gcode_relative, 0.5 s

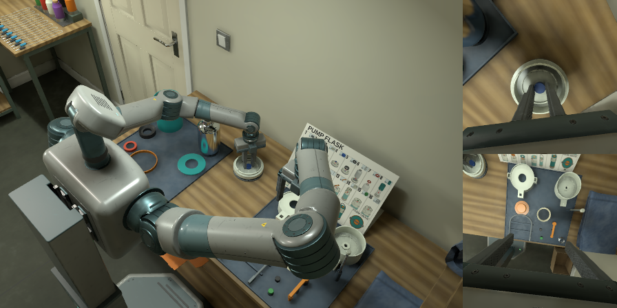R 435 -417 389, 0 0 -100, 0 -100 0, 128. L 706 5 37, 0 0 -100, 87 -49 0, 26. Base. Camera -221 -744 1393, 50 46 -73, 69 -72 1

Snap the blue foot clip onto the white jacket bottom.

T1 G91 G1 X0.5 Y0.0 Z-0.2
T2 G91 G1 X-0.1 Y-0.4 Z9.4 A0.0 B0.0 C0.0 S0.0
